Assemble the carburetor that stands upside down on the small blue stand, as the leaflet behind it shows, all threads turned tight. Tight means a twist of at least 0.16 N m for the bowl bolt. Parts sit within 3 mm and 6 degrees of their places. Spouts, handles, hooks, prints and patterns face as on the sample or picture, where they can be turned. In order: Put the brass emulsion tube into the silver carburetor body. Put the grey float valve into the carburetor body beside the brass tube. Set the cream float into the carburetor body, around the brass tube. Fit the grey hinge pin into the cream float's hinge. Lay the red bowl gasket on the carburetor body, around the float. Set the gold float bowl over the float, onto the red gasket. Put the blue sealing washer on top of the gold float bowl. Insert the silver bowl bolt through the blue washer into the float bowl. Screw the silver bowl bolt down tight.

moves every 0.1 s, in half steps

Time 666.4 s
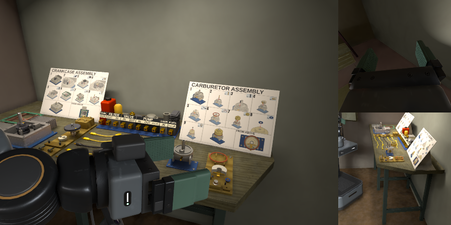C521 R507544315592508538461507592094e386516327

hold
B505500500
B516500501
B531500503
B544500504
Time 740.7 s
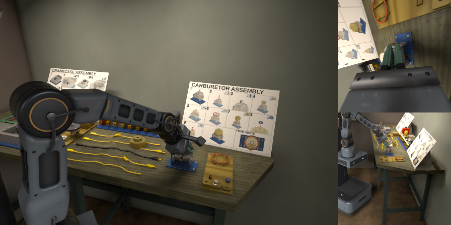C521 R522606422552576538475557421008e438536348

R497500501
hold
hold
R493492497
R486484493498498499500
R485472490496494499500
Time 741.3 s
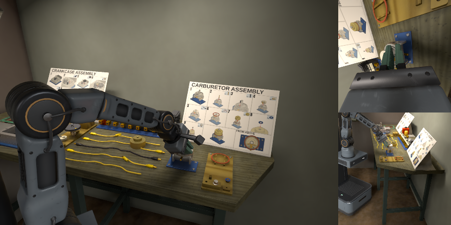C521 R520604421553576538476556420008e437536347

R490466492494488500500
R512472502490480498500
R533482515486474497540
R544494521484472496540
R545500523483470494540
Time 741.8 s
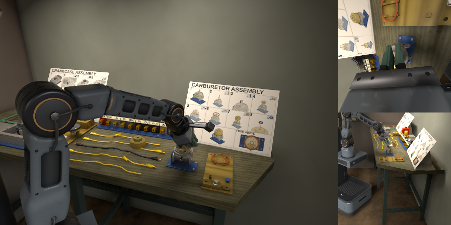C521 R526598423546580539496546411008e440536349

R545502523483468494540
R547506524482468496540
R547510522482470496540
R545510521483470494540
R545512521483468494540
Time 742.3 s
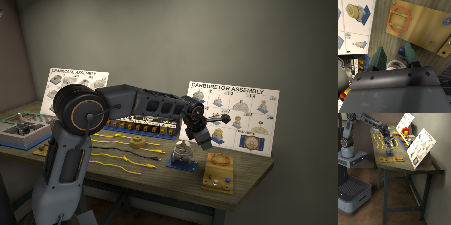C521 R539601429538584538525531408051e453540359

R545514521482468496540
R543518522482470496532
R543520522483470494500
R543522522483470494500
R542524520483470494500
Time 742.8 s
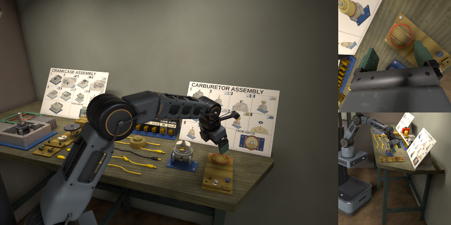C521 R551606435531589534552514416087e466548368

R538528518482470496500
R534532517482470496500
R527534512485474494500
R518532509489478496500
R509524504493484497500
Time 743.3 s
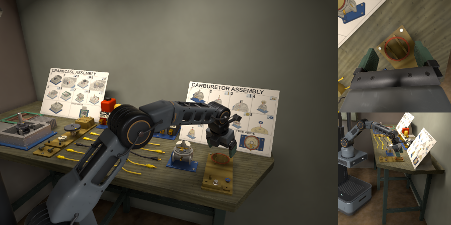C521 R558615439527592528572501430087e476558375

R504516501494492498500
hold
R500502500
R500500500500498500500
hold
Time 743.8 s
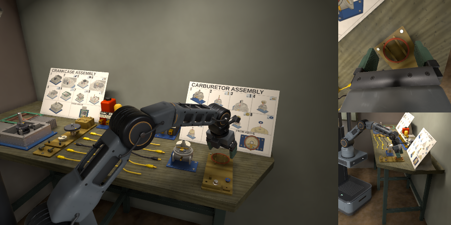C521 R558616439526592527574499433087e477559376

R500500500
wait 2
R500506500500502500497
R502514501500502500496
R503520503
R501524503
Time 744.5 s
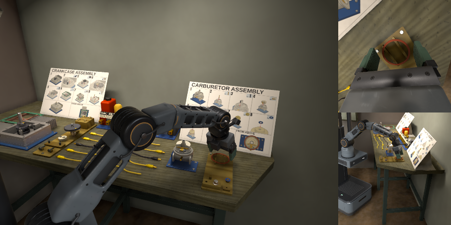C521 R559619439527592527573499432083e478560376

R502522501
R502516501
hold
hold
R500500500500500500497
R500500500500500500496
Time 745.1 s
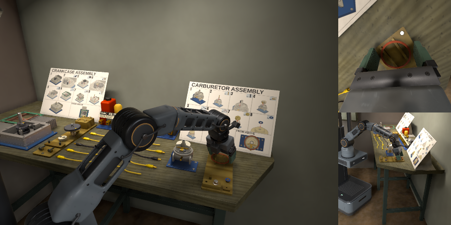C521 R559622440527592527573499432083e478560377

hold
hold
R500500500500500500497
hold
R500500500500500500497
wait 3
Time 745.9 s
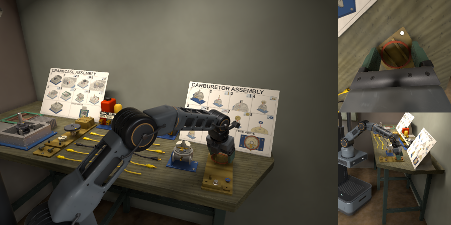C521 R559622440527592527573499432075e478560377

R500488500
R498474499
R484456496
R468444494
R445434492
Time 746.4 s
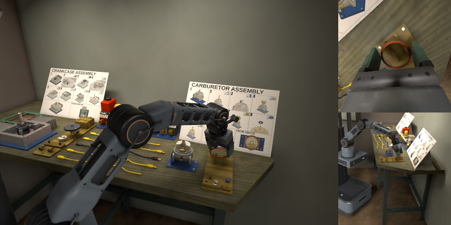C521 R556614439527592527573499432075e475556375

R430430489
R419430487500502500500
R416436486
R409446485
R409456485
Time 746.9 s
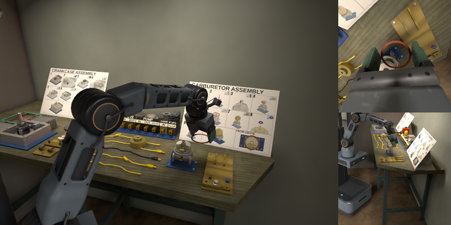C521 R534596435528592527573499431075e457543365

R422478486
R436500489499502502500
R462516494
R484520498
R496516499
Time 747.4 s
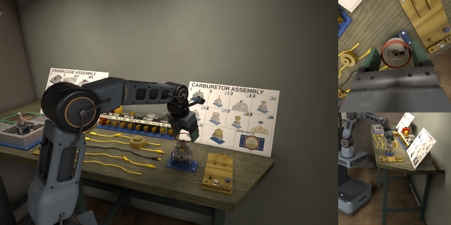C521 R520595433527592527572499431075e447539359

hold
R500500500
hold
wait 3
R500510500499500502500
R500520500497500503500
